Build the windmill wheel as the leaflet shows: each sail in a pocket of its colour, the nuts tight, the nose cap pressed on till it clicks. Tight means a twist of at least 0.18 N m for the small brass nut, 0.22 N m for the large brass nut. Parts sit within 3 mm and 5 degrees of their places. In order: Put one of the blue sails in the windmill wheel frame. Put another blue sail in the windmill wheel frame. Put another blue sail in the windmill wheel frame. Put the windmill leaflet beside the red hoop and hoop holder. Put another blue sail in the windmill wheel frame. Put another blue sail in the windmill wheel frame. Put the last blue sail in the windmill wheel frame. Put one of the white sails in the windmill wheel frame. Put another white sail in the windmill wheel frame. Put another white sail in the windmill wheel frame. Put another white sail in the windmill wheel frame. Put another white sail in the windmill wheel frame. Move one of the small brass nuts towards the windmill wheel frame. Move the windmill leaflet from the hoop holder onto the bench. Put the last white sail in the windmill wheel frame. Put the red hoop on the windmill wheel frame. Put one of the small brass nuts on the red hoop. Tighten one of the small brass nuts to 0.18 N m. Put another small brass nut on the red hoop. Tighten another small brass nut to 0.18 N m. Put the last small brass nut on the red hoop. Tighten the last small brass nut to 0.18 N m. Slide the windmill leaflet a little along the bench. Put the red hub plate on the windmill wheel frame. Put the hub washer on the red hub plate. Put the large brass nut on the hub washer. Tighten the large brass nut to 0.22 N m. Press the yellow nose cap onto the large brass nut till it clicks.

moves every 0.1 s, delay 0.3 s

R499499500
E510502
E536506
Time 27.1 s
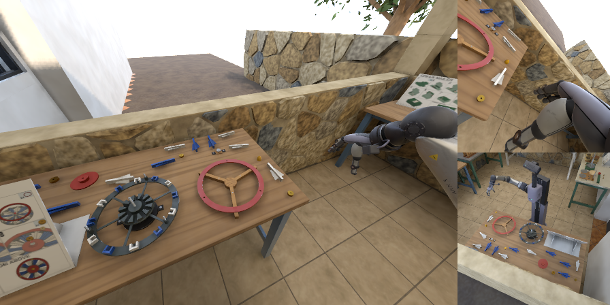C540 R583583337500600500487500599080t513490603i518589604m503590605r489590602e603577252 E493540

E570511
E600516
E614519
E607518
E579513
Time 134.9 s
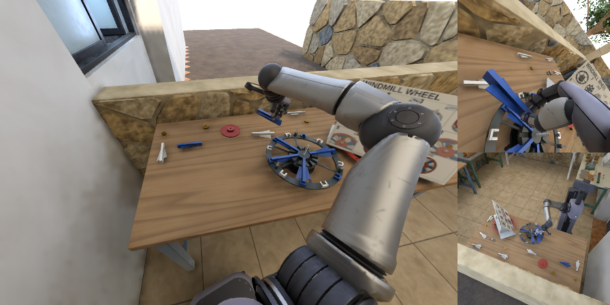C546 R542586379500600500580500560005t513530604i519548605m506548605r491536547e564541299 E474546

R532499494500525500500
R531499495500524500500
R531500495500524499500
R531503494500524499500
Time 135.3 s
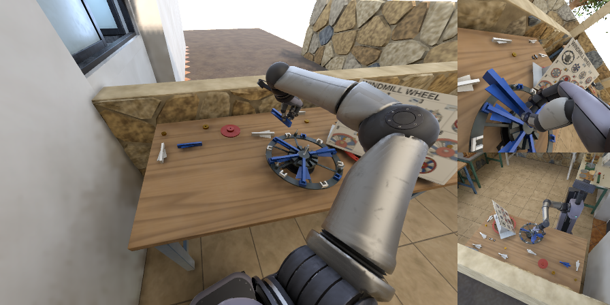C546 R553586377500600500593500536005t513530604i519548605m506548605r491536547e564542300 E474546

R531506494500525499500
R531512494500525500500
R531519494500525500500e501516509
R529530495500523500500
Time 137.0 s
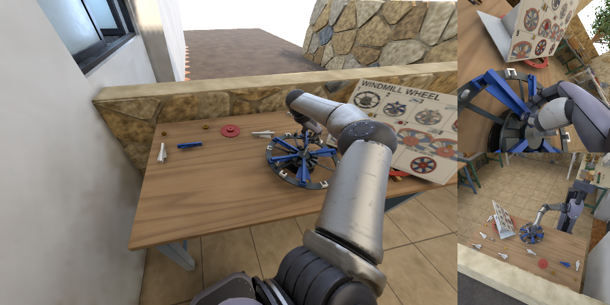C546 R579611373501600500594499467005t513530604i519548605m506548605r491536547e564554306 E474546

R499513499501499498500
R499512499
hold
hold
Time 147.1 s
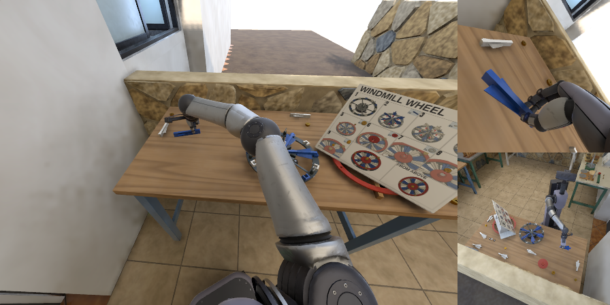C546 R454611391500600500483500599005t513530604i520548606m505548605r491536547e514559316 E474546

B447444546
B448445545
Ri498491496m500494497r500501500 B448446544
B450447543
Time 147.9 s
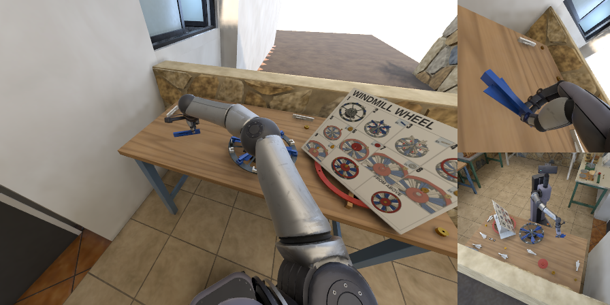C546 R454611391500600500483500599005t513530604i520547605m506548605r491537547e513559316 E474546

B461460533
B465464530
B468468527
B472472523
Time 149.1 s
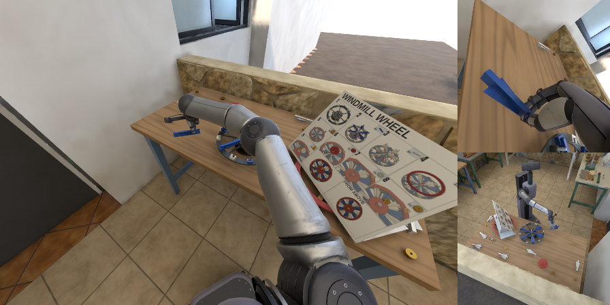C546 R454611391500600500483500599005t513530604i520547605m506548605r491537547e513559316 E474546

hold
hold
hold
hold
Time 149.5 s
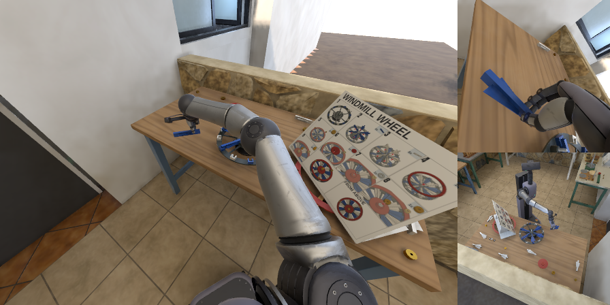C546 R454611391500600500483500599005t513530604i520547605m506548605r491537547e513559316 E474546

R507488497500495500500
R516478495500490500500
R527476492500484500500
R533483490500480500500
R537492489499477500500
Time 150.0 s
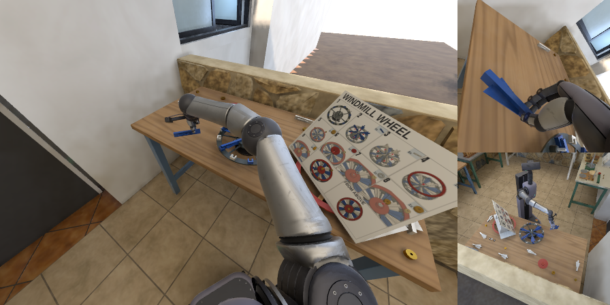C546 R455609391500600500481500598005t513530604i520547605m506548605r491537547e514559316 E474546

R538496490499476500500
R539498489499476500500
R539498489500476500500
R539499489500476500500
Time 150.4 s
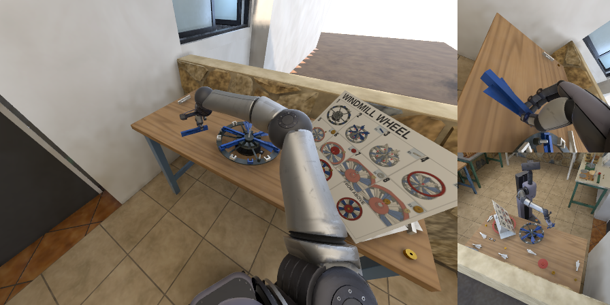C546 R466604388500600499459501591005t513530604i520547605m506548605r491537547e529554316 E474546

R539498489500476500500e540516495
R539499489499476500500
R539499489499476499500
R539499490499476499500t503515495m499494498
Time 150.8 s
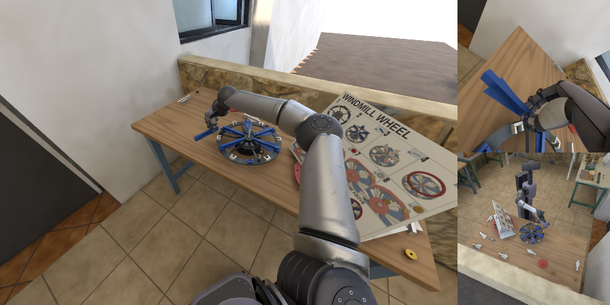C546 R480604385500600499433501575005t513530604i520547605m506548605r491537547e548557315 E474546

R539499490500476499500
R539499489500475500500
R539499489500475500500
R538499489500475500500
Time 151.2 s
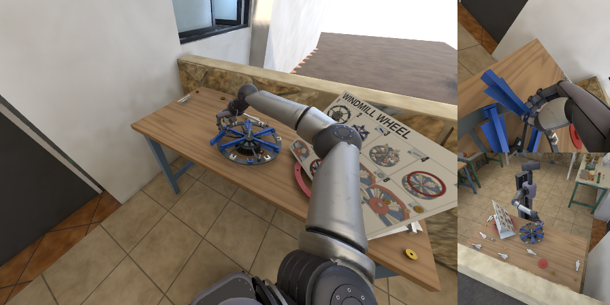C546 R491604382501600499418502557005t513530605i520547605m505548605r491537547e556561313 E474546

R538499490500476499500
R537502490500477499500
R535505490499478499500
R528514492499482499500
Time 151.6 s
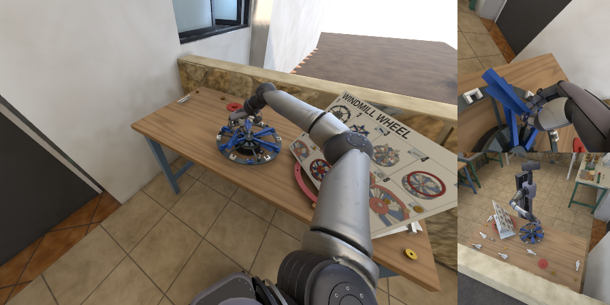C546 R505604379501600499405502532005t513530605i520547605m505548605r491537547e563564310 E474546

R521520494500487499500
R512518496500492500500
hold
R501503498
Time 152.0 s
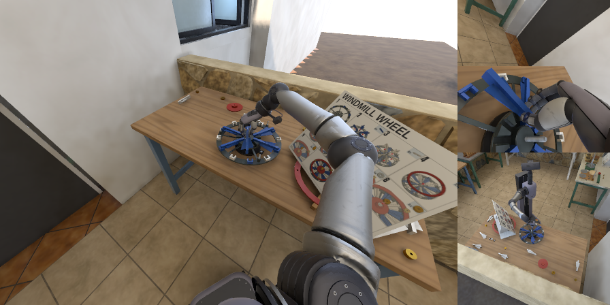C546 R516608376503600499400503507005t513530605i520547605m505548605r491537547e566567309 E474546

R500500499500500499500
hold
hold
hold
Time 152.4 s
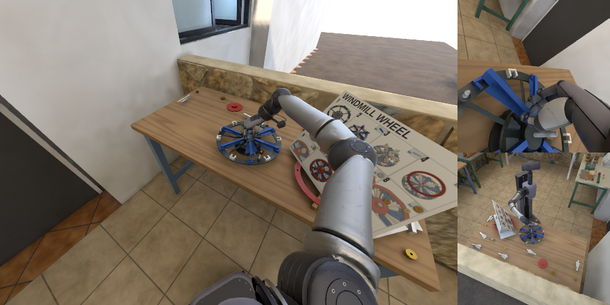C546 R518610375502600499400502503005t513530605i520547605m505548605r491537547e566568309 E474546

R499503499500502502500
R499506500501503503500
R500510499
R500510499501501502500
R500510499
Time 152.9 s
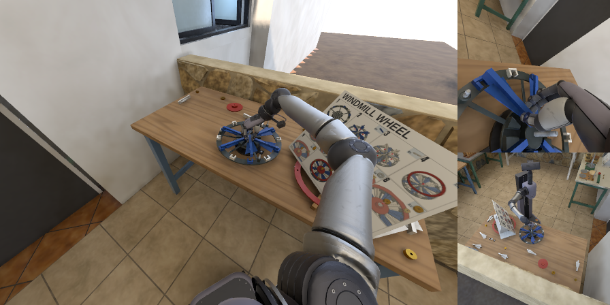C546 R518611376502600499400502504005t513530605i520547605m505548605r491537547e567569309 E474546

R499509499
R499508499
R499508499
hold
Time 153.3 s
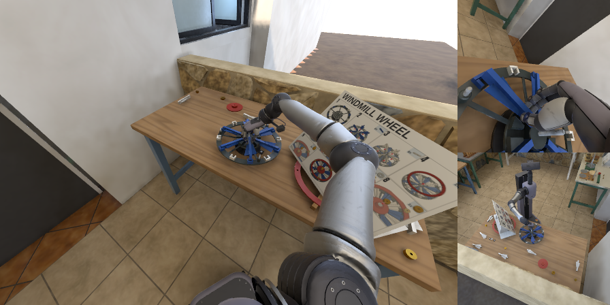C546 R518615376500600500400500506005t513530605i520547605m505548605r491537547e568570308 E474546

hold
hold
hold
R499500499t501511496i498494498m500495498
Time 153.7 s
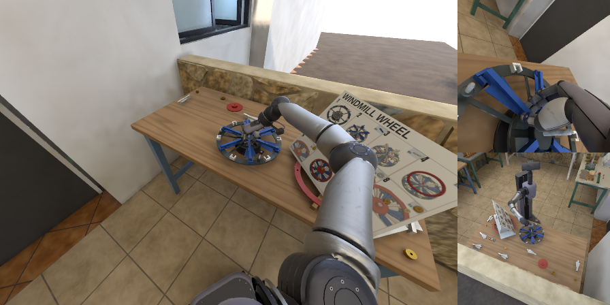C546 R518617376500600500400500506005t513530605i520547605m505548605r491537547e568571308 E474546

Rt500504499i499498499m500498499
Rt500499500i500501500m500501500
Rt500498500i501502500m500502500
Rt500497500i501503500m500503500
R500498499t500496500i500504500m500504500
R500488499t500488500i500511500m500511500r500499504
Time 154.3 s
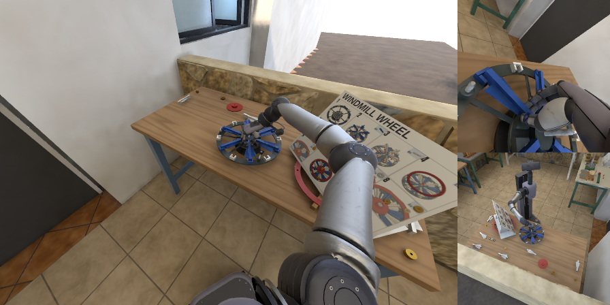C546 R518617376500600500400500506008t513528605i520549605m505549605r491537547e568571308 E474546

R500475499t500485499i500513500m500513500r500497505
R499460498500501500500t500490500i500511500r500498505e499490500
R499449498r500499504e498489499
R499439497500502500500m500502500r500500504
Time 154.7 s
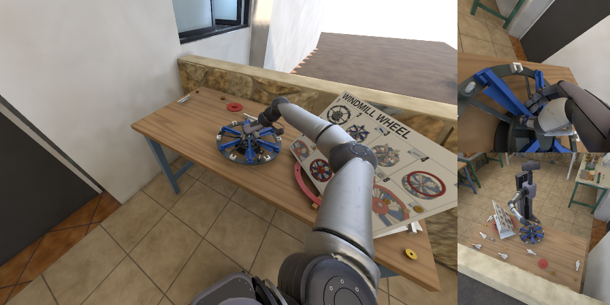C546 R518616376500600500400500506023t513521605i520556605m505557605r491536549e568570308 E474546

R499433496500503500500
R498429494500505500500
R497427492500506500500
R497427490500508499500
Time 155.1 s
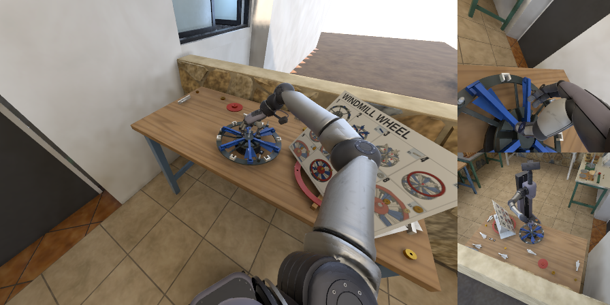C546 R518600375499600500400499507038t512513605i520564605m505564605r491534554e567565308 E474546

R497428488500510499500
R496429485500513499500
R494430482500516500500
R493434478500519500500e497476490
